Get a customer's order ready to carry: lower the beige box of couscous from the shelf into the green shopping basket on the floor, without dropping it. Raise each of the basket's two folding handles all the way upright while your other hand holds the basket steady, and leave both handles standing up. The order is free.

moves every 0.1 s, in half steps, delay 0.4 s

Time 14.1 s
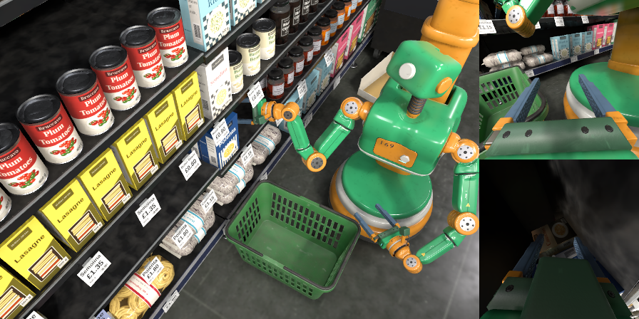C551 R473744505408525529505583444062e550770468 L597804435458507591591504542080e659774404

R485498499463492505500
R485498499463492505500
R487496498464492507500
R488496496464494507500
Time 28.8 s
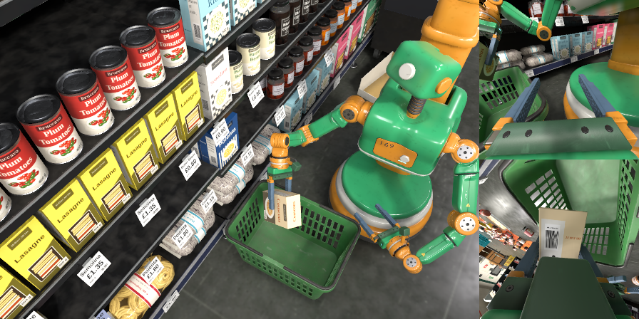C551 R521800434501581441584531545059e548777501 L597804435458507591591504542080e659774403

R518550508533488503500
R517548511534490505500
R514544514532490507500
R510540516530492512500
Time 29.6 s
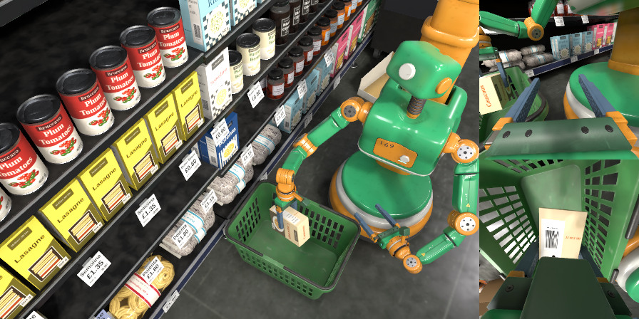C551 R528825435505599490572503569059e547776486 L597804435458507591591504542080e659774403

R500582500501500502500
R500580500
R502562499
R502546499
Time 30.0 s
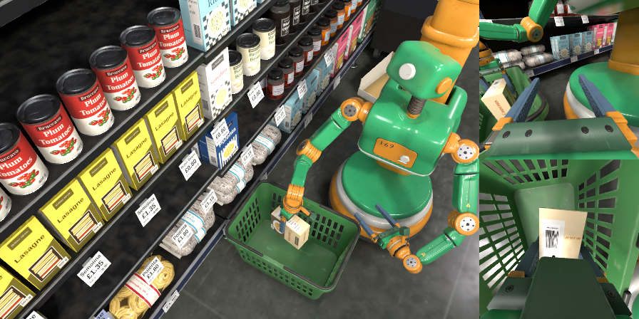C551 R529838437494600506569500572059e550778481 L597804435458507591591504542080e659774403

R500534500
R500528500
R501524497
R499522498
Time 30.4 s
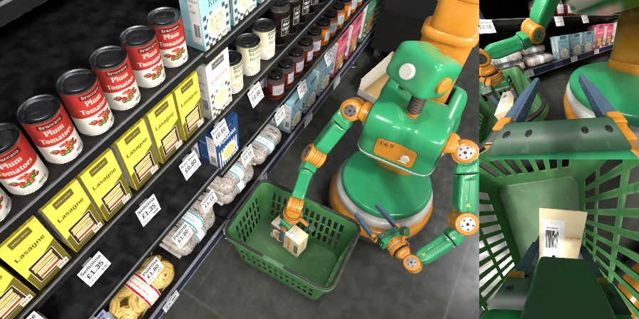C551 R529854437493600506569500572059e554779477 L597804435458507591591504542080e659774403

hold
R500510500
hold
hold
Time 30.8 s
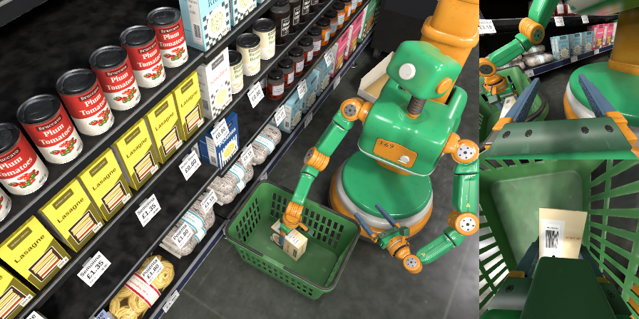C551 R529861437494600506569500572059e555777472 L597804435458507591591504542080e659773403

R501512502498500501521
hold
hold
hold
hold
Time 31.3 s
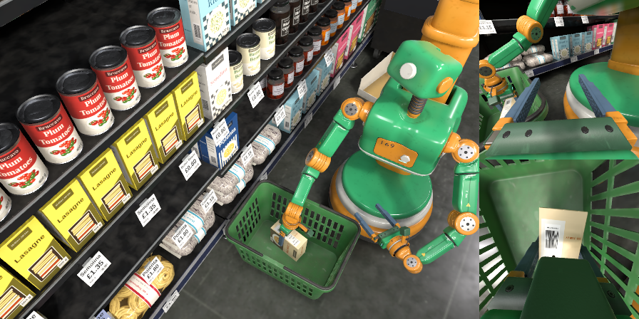C551 R529861437494600506569500572059e555777471 L597804435458506591591504542080e659774404

R502498499
hold
hold
hold
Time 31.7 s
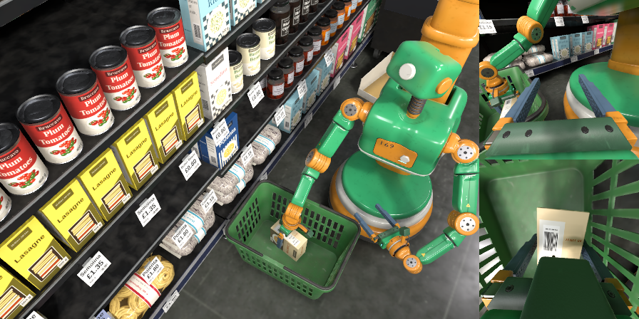C551 R529862437494600506569500572080e556777471 L597804435458507591591504542080e659774403

R501496502 L501498502
R501488502e497488499 L501490502e500490500
R500478500e498474494 L500478500e498478501
R500468500e501464496 L502468499e498468501
R501458502e500462500 L502460499e500460500
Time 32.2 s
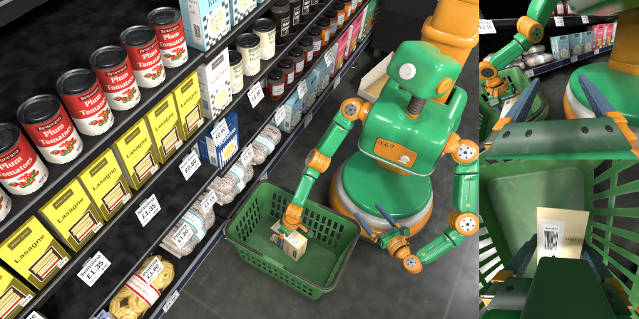C551 R529862437494600506569500572080e556778472 L597804435458507591591504541080e659774403

R501448502e498460507 L501450502e504456499
R501446502e496460508 L501448502e504454499
R501452502e499458503 L501450502e501456497
R500456500e499456498 L500456500e499458498
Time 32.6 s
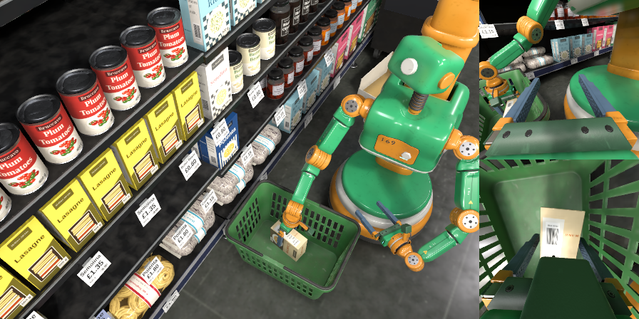C551 R529855437494600506569500572080e555771472 L597797435458507591591504542080e659767403

R502458499e499458498 L500458500e498458501
R500456500e499458498 L501458502e498458501
R501456502e499458498 L501456502e500458500
R501460502e501456496 L500460500e498460501
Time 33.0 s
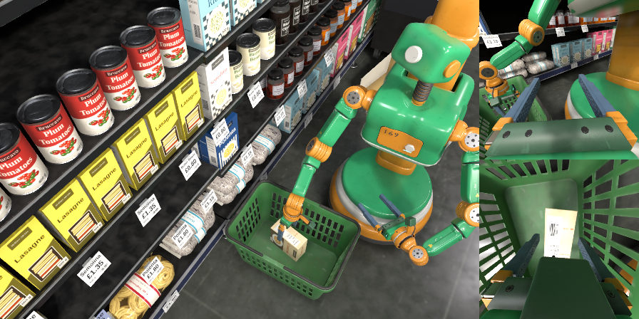C551 R529845437494600506569500572080e555762473 L597786435458507591591504541080e660757403

R501460502e501458496 L500460500e496460501
R500456500e501458497 L501458502e498458501
R502456499e501456497 L503458501e498458501
R502456499e499456498 L502456499e498456501
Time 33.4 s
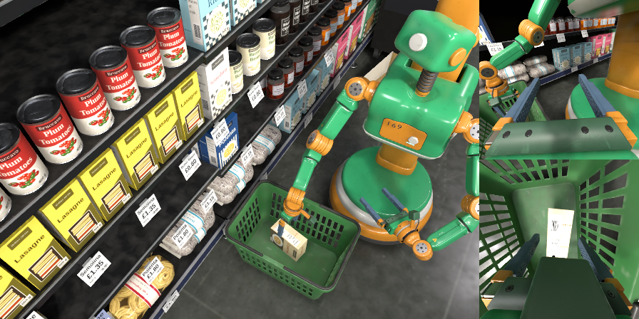C551 R529836437494600506569500572080e555753473 L597777435458507591591504542080e660748403

R501456502e499456498 L501456502e499458498
R501458502e501456497 L501458502e498458501
R501456502e501456497 L501456502e498458501
R500454500e499456498 L501456502e498456501
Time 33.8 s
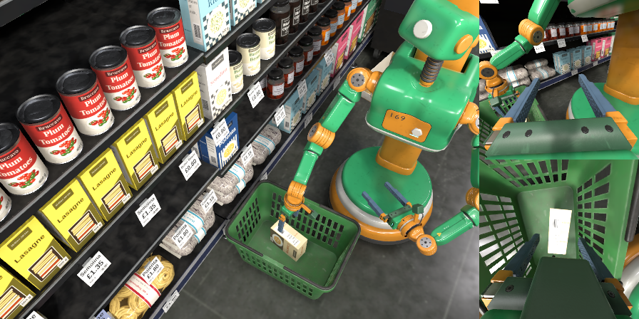C551 R529826437494600506569500572080e555743473 L597768435458507591591504542080e660739403

R500460500e500456494 L500462500e496458499
R501470502e503454486 L500472500e491464503
R503482501e504466488 L501482502e491476503
L503492501
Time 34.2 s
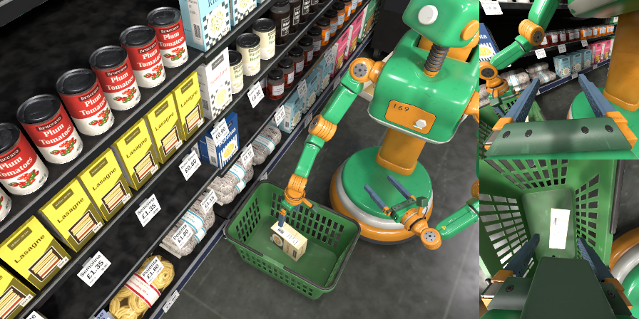C551 R529817437494600506569500572080e555734473 L597758435458507591591504541080e660729403

hold
hold
hold
R499496504500500500494 L500500500498500501500
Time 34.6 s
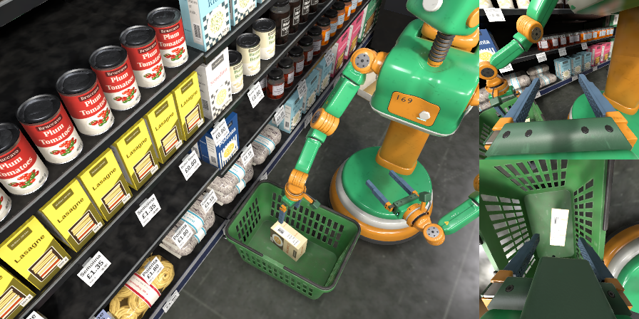C551 R529813437494600506569500572080e555727471 L597754435458506591591504542080e659724404

R492494518501496504500 L499510498490504502500
R485492533503494509500 L497522497480506503500
R484490542504492511500 L496530495472508504500
R486490548506490511500 L497538492465510504494
R486488554508492510500 L497540491463510503500
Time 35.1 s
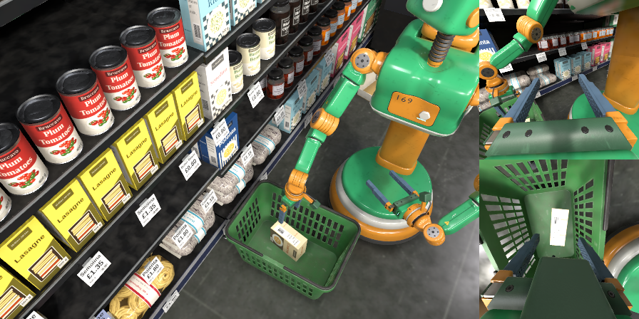C551 R529812438493600506569500572080e555728474 L597755434458508591591505541080e658723403

R485484559510492509494 L496540489463510505500
R484484561510492509500 L496540489463510505500
R485486563510492511494 L496540489463510505495
R487488564510492511500 L497540486462510506500
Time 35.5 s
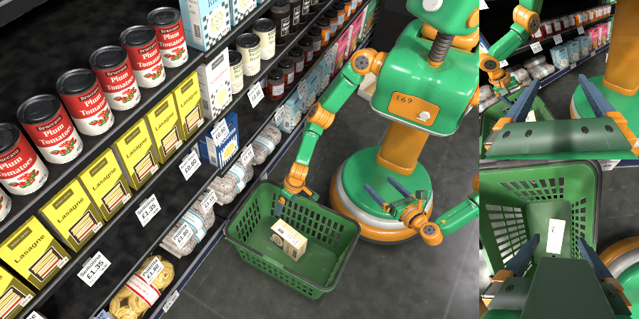C551 R525810447485599508564503577074e553731486 L596762433464526590593516533074e656721402

R490490561510492509494 L497540486462510506500
R493496550510492509500 L495538487463510505500
R495504538509494507494 L494538485463510505496
R498512529508496505500 L496540484463510505500
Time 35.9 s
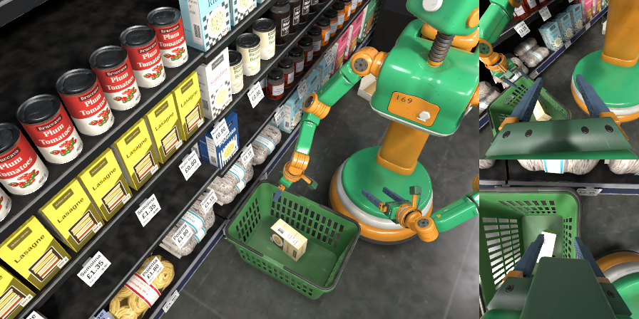C551 R522807460477596514559503581062e552731498 L595771431470549582595526519069e655720400

R497512522507496506494 L496538484463510505500
R500508513 L494536483463510505500
R501502504503500501494 L494536483463510505495
L496536484463510505500
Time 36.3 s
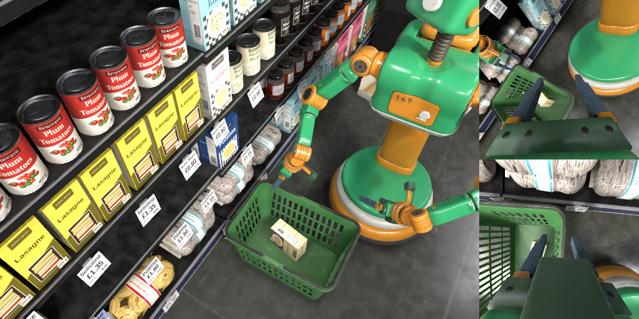C551 R520807470470594518554501584050e552730504 L594780428474569568594533504065e655718399

R500498500500500500494 L494536485463510505500
L494536483463510505500
R500500500500500500494 L494536483463510505495
L494536483463510505500
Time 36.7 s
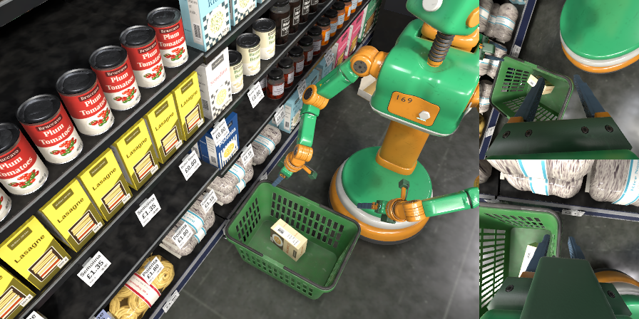C551 R520809473468592521553500585038e553731504 L593788424476584549593535487060e653718399

L494534483463510505500
L494534485463512505500
L492534484463512505500
L490532484465510504500
